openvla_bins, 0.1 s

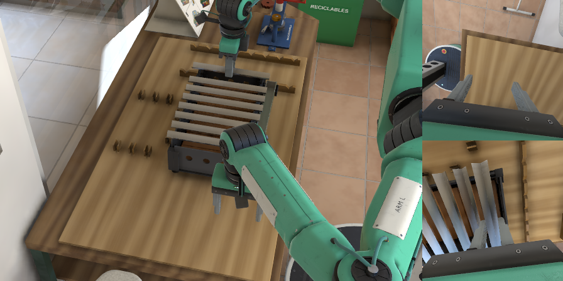R 53 -199 1584, -2 71 71, 22 -69 69, 23. L 59 154 1235, -1 71 70, -98 -16 14, 80. Base. Camera 1121, 2 -71 -71

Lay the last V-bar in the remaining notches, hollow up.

127 131 131 128 127 127 1 128 128 128 128 128 128 185 128 128 128
